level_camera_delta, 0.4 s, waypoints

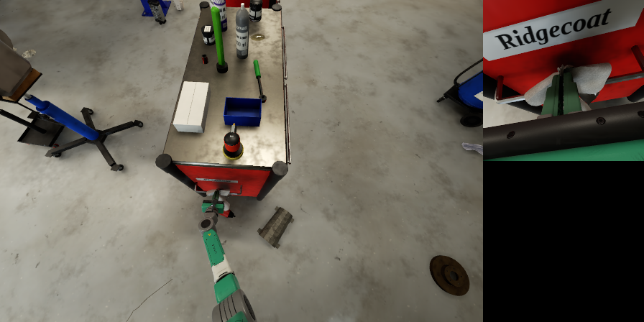R -142 929 161, 5 58 82, 100 0 -7, 4. Base. Camera 1606, 0 93 36, 100 0 0

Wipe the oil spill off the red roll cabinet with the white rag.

R500465500500500500496 B500500500
